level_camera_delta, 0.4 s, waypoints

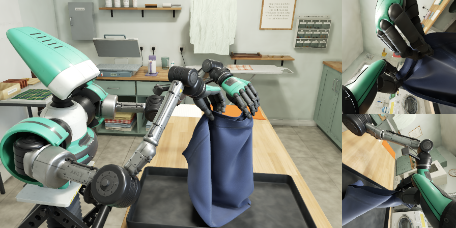R 130 347 854, 40 92 5, 33 -19 93, 0, tips 15 50 123, 22 62 126, 4 60 126, -13 54 122, -28 56 109. L 255 342 873, 55 79 -27, -8 37 92, 0, tips 17 -45 122, 21 -58 127, 4 -53 126, -13 -47 122, -28 -49 109. Base. Camera 879, 0 37 93, 100 0 0

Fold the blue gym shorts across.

R499522481500501498500t504528485i498481493m501490495r500500500l500500500 L500526471502496501500t502476488i498524490m501508495l500499500 B500501500
